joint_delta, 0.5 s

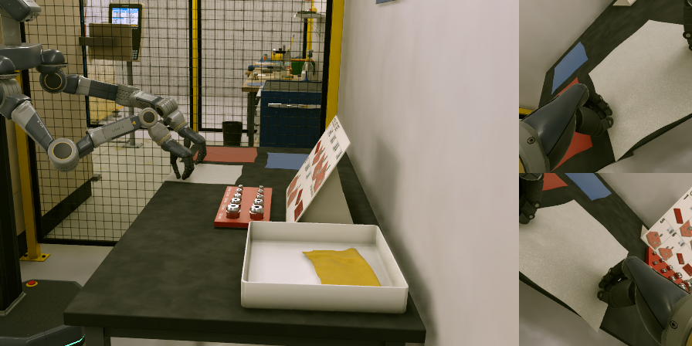R joints 12 54 -44 67 20 -74 26, 659 -101 16, 0 0 -100, 100 7 0, 5, tips 15 36 125, 21 56 126, 4 56 125, -12 57 121, -27 59 109. L joints 22 76 -86 63 51 -59 45, 672 106 15, 0 0 -100, -100 7 0, 3, tips 15 -37 124, 21 -54 125, 4 -56 125, -12 -57 122, -28 -59 109. Torso joints 537. Base. Camera 1017 -1948 554, -4 96 -27, 100 5 2

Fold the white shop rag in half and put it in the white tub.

R514476495546488482508499t500500499i500501500m500500500r500500500l500500500 L530491493567474478536501t500500500i500497500m500500500r500500500l500500500 B500500500
